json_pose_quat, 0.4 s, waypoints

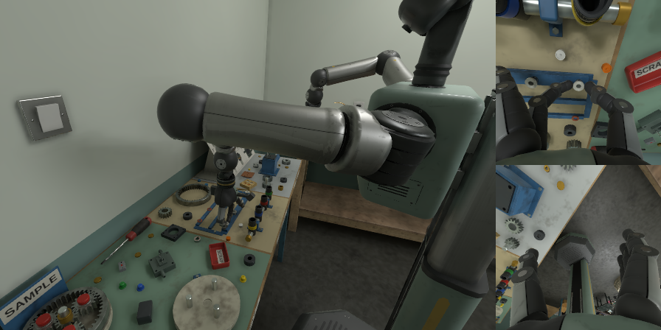R 471 -365 175, 0 -1 -100, -48 -88 1, 126, tips 0 -75 145, 23 74 147, 0 74 147, -23 74 147. L 481 213 35, -1 1 -100, -35 94 1, 17, tips 0 19 145, 23 -101 131, 0 -16 147, -23 -101 131. Base. Camera 26 685 553, 56 -72 -42, -78 -63 3
{"right": {"position": [0.471, -0.365, 0.175], "rotation": [0.005, 0.969, -0.248, 0.001], "gripper": 0.126, "thumb": [0.000, -0.075, 0.145], "index": [0.023, 0.074, 0.147], "middle": [0.000, 0.074, 0.147], "ring": [-0.023, 0.074, 0.147]}, "left": {"position": [0.481, 0.213, 0.035], "rotation": [0.004, 0.176, -0.984, -0.004], "gripper": 0.017, "thumb": [0.000, 0.019, 0.145], "index": [0.023, -0.101, 0.131], "middle": [0.000, -0.016, 0.147], "ring": [-0.023, -0.101, 0.131]}, "base": [0.000, 0.000, 0.000]}

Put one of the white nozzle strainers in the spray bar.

{"right": {"rotation": [0.004, 0.969, -0.248, 0.000]}, "left": {"gripper": 0.000, "thumb": [0.000, 0.017, 0.145], "index": [0.023, -0.100, 0.130], "middle": [0.000, -0.011, 0.145], "ring": [-0.023, -0.100, 0.130]}}
